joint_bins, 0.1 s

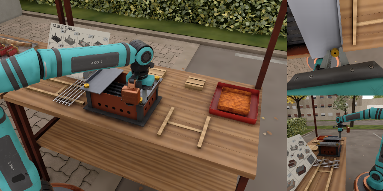R joints 17 -8 107 0 81 143, 554 -148 148, 0 0 -100, 35 -94 0, 24. Base. Camera -106 -711 796, 62 52 -59, 64 -77 0

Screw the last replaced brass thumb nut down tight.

128 128 128 128 128 134 1 128 128 128
